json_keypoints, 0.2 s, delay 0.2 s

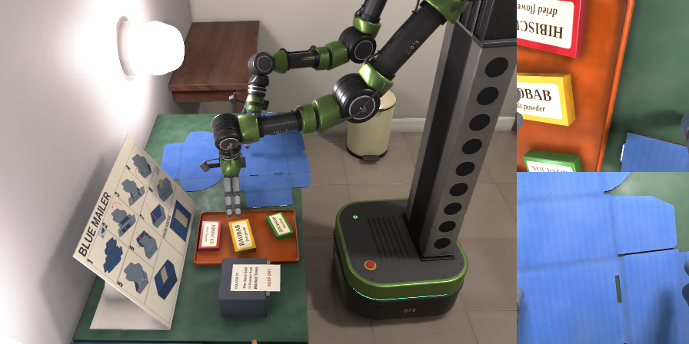R 596 -62 50, 26 -14 -95, -2 -99 14, 126, tips 0 -75 145, 12 74 147, -12 74 147. L 648 299 49, 0 34 -94, 0 -94 -34, 126, tips 0 75 145, 12 -74 147, -12 -74 147. Base. Camera 591 1269 953, -1 -77 -64, -100 6 -5
{"right": {"points": [564.8, -44.3, 164.3, 597.9, 10.7, 39.3, 594.3, -133.9, 60.1], "thumb": [0.0, -75.3, 145.4], "index": [11.5, 73.7, 146.7], "middle": [-11.5, 73.7, 146.7]}, "left": {"points": [647.8, 258.0, 161.9, 648.0, 230.0, 24.2, 647.8, 367.4, 73.8], "thumb": [0.0, 75.2, 145.4], "index": [11.5, -74.1, 146.5], "middle": [-11.5, -74.1, 146.5]}, "base": [0.0, 0.0, 0.000]}

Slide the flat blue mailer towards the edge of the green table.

{"right": {"points": [539.3, 11.8, 117.6, 584.4, 81.3, 4.1, 583.0, -64.8, 8.2], "thumb": [0.0, -74.8, 145.6], "index": [11.5, 73.6, 146.8], "middle": [-11.5, 73.6, 146.8]}, "left": {"points": [648.4, 258.3, 161.6, 648.7, 230.3, 23.9, 648.5, 367.8, 73.4]}}
